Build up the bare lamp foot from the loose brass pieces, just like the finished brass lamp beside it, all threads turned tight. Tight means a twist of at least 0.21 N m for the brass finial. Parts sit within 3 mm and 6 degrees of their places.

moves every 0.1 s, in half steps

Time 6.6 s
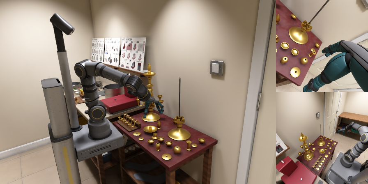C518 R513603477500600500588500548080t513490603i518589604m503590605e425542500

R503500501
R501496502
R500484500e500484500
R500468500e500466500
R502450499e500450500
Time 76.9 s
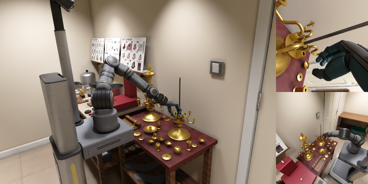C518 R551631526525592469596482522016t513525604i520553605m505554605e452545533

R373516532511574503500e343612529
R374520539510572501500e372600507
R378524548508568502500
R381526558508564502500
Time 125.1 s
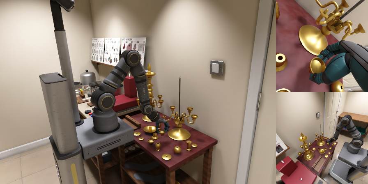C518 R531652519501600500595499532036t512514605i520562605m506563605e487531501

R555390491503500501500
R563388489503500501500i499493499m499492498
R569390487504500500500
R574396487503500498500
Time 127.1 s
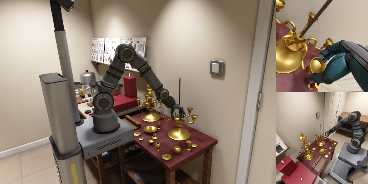C518 R553629515502600504595497532036t513514605i520562605m505563605e482523485

hold
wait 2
R500504500
R500508500
R500508500
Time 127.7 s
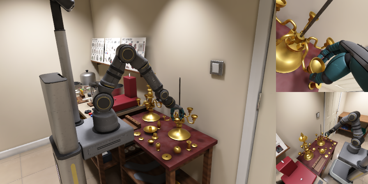C518 R553630515502600504595497532036t513514605i520562605m505563605e483523485

R502504499
hold
hold
R500500500
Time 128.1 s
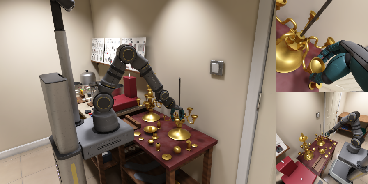C518 R553631515502600504595497532036t513514605i520562605m505563605e483523486

Rt500511498i499494499m501495498
Rt500504500i500498500m500498500
Rt500499500i500501500m500501500
Rt500499500i500501500m499501500
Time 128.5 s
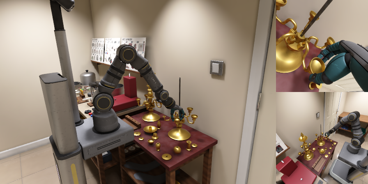C518 R553631515502600504595497532039t513512605i520564606m505564605e483523486

Rt500498500i500502500m500502500
Rt500498500i500503500m500502500
Rt500495500i500506500m500506500
Rt500495500i500507500m500507500
Rm500505500
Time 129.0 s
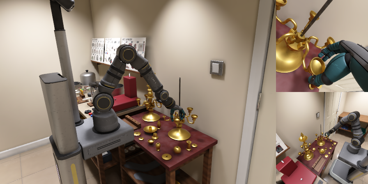C518 R553631515502600504595497532050t512507605i521570606m505570605e483523486

Rt500499500
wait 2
R500482500
R499466498
R489452493504498502500
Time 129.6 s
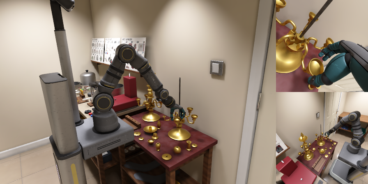C518 R553629515502600504595497532052t512507605i521572606m505571605e481522485

R476448486506494503500
R467450480507492505500
R457476474510490506500
R448508470512486509500
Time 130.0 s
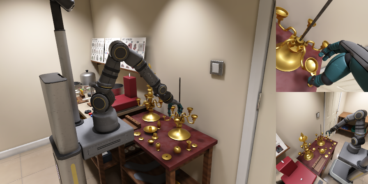C518 R547621512499600508593498536052t512507605i521572606m505571605e475518474

R441530467515484510500
R438550465517484509500
R434574462518484511500
R431598461519482512500
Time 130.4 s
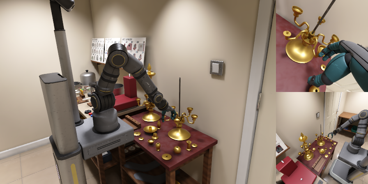C518 R537627507494599516590499543052t512507605i521572606m505571605e477523455

R432610463517482513500
R437612467515484510500
R444606472512488509500
R460592479508490507500
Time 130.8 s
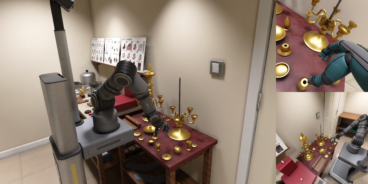C518 R525646501485596525585499553052t512507605i521572606m505571605e484541436

R476572486
R490546494
hold
R500506500
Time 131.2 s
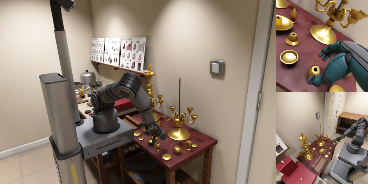C518 R521658499482595527583500556052t512507605i521572606m505571605e488550432

hold
hold
hold
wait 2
R504498502
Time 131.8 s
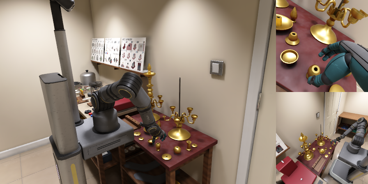C518 R521658499482595527583500555052t512507605i521572606m505571605e488550432

hold
hold
hold
R500504500m500499500
R500518500
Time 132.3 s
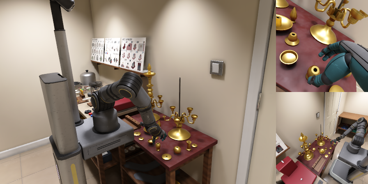C518 R521658499482595527583500555052t512507605i521572606m505571605e488550432

R500532500t501505500i499498500m500497500
R500540500t500501500
R500538500t500502500i500499500
R500524500t500507499i500496500m500496499
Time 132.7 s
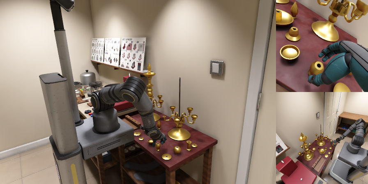C518 R521665499482595527583500555048t513509605i520570606m505569606e491555432

Rt500501500i500499500m500499500
R500502500t500506499i500496499m500497499
Rt500497500i500501500m501502500
Ri500501500
Rt500502500i500497500m500498500
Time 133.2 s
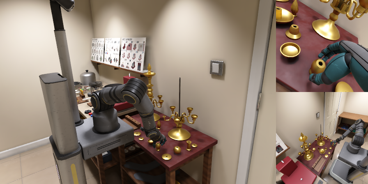C518 R521666499482595527583500555044t513512604i520568605m506568605e492556432

Rt500505500i500495500m500495500
Ri500495500
Rt500504500i500495500m500495500
Rt500504500i500495500m500496500
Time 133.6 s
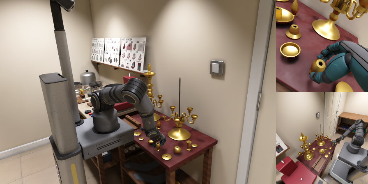C518 R521666499482595527583500555034t513516604i520563605m505563605e492556432

Rt500504500i500495500m500496500
Rt500504500i500495500m500496500
Rt500504500i500499500m500496500
Rt500504499i500498499m500499499
Rt501509498i499496499m500497499
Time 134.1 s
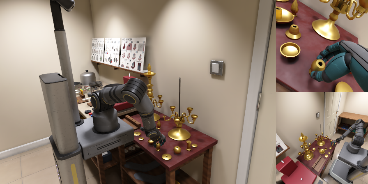C518 R521666499482595527583500555027t513519605i520559605m505559605e492556432

R500496500t501513496i499493498m500495498
R501482502t501512497
R503460501t501512497i499492498m500493498
R507432505
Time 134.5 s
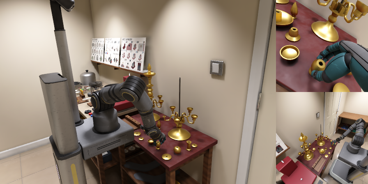C518 R521662499482595527583500555025t513521604i520558605m506559605e491553432

R513408511
R526388524501504502500i499493499
R538380533501506502500
R550376542500506500500
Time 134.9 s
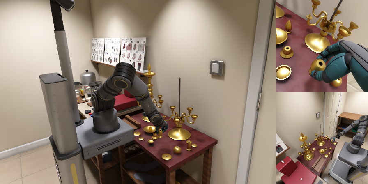C518 R526642503482595527585501553025t513520604i520558605m506559605e483540435

R554378545502506499500
R556376548502506499500
R556376548503508501500
R556376548500508500500
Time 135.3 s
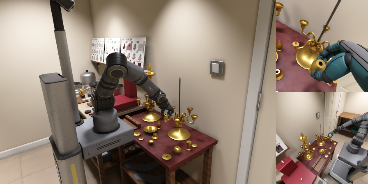C518 R536620512483595528587500550025t513520604i520558605m506558605e476530441

R555378547500508500500
R555376547502506499500
R555376547502506499500
R558376547502506499500
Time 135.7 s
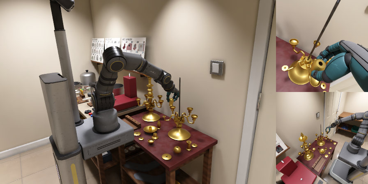C518 R546598520485595529589500546025t513520604i520558605m506558605e473525448

R556376548500508500500
R556376548500508500500
R556376548500508500500
R554376549502508499500
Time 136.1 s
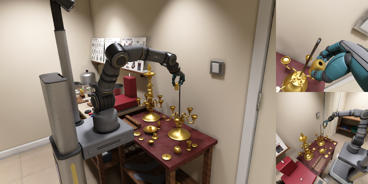C518 R556575528486595529591501542025t513520604i520558605m506558605e475522457

R551378551502510499500
R537392555502514499500
R522414554502516499500
R511464538499514498500
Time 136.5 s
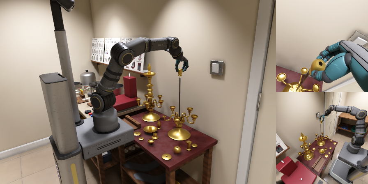C518 R562557538488594531594501534025t513520604i520558605m506558605e480522466

R504506519
R502524503
R502514499502500499500
hold
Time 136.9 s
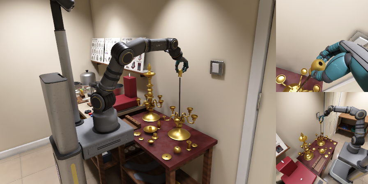C518 R563560539489595531595500532025t513520604i520558605m506558605e480521468

hold
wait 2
R499500498
hold
hold
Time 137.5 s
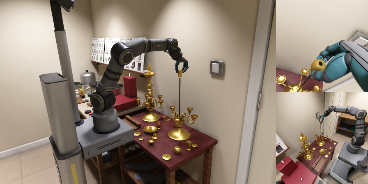C518 R562560539489594531595500532025t513520604i520558605m506558605e480521468

hold
R500504500
R499510498
R501514497
R502512499
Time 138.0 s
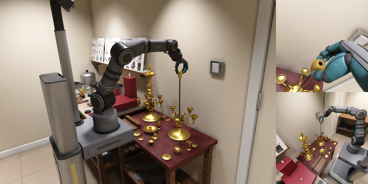C518 R562562539490594531595500532025t513520604i520558605m506558605e480521468

R502510499
R500504500
hold
hold
hold
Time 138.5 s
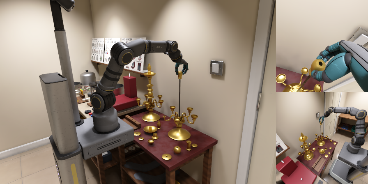C518 R562563539489594531595500532025t513520604i520558605m506558605e480521468

R500516500
R500540500
R502572499e511508491
R502592499e517512490
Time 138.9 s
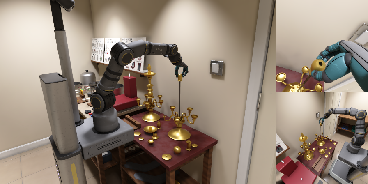C518 R562570539489595531595500532025t513520604i520558605m506558605e480522467

R502608499
R500614500
R500616500
R500616500
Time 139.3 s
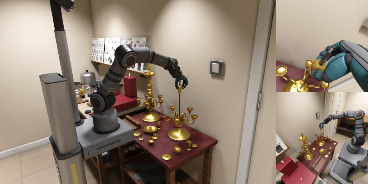C518 R562590539489594531595500532025t513520604i520558605m506558605e485524467

R499616498
R499616498
R499614498
R500612500
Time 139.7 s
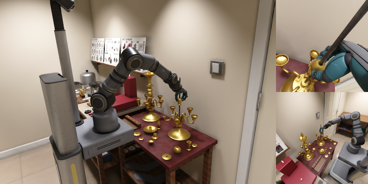C518 R562611539489594531595500532025t513520604i520558605m506558605e491529470

R500604500
R502590499
R501566497
R501542497
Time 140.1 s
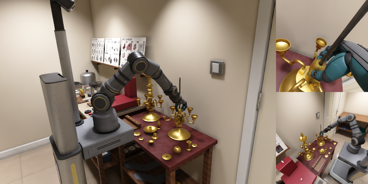C518 R562628539489594531595500532025t513520604i520558605m506558605e497534476

R500520500
hold
hold
hold
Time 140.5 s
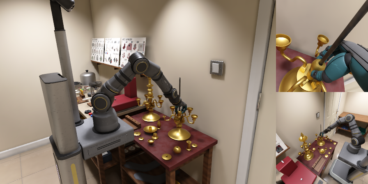C518 R562631539490595531595500532025t513520604i520558605m506558605e498535478

R500500500t500506499i500496499m500497499
Rt500499500i500499500m500499500
Ri500501500m500501500
Rt500499500i500502500m500502500
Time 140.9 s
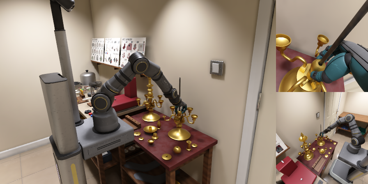C518 R562631539490595531595500532029t513518604i520560606m506560605e498535478

Rt500499500i500503500m500503500
Rt500498500i500503500m500503500
Rt500493500i500507500m500506500
Rt500494500
Rm500504500
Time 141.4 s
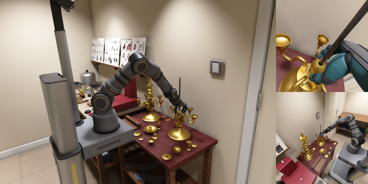C518 R562631539490595531595500532041t513513604i520566606m506566605e498535478

hold
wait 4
R506486487t500495500i500505500m500505500
R509472472t500489500i500511500m500511500
R514462441497500499500t500487500i500513500m500513500
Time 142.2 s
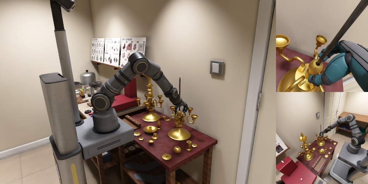C518 R563629537490595531595500532052t513507604i520572606m506572605e498534475

R511462415495500499500
R494474390488500495500
R474490376483500494500
R455510376477500493500
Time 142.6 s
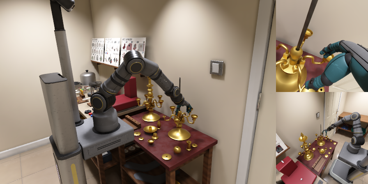C518 R562624519492596525595499532070t513498604i520581606m506581605e491530463

R446528376475500494500
R440546385476500495500
R435562392479500496500
R432578408484500496500
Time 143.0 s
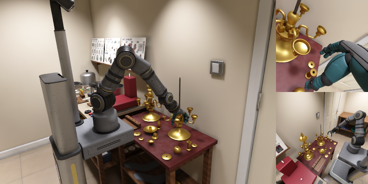C518 R552631498496599511595500532070t513498604i520581606m506581605e484525463

R429588419485500495500
R430598432486500496500
R431604441487500498500
R435606452490500499500e572558512
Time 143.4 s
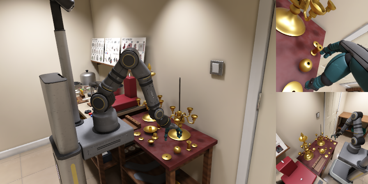C518 R539648485499600504595500532070t513498604i520581606m506581605e490528468

R445602461492500498500
R462586474
R480564486
R493536495
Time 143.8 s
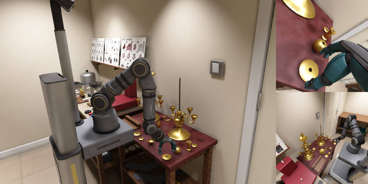C518 R531665479500600500595500532070t513498604i520581606m506581605e502540468

hold
hold
R501500502
hold
R501502502
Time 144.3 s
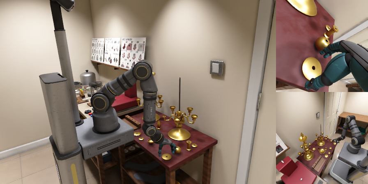C518 R531667479500600500595500532070t513498604i520581606m506581605e503542468

R500512500
R500522500
R500530500
R501528502
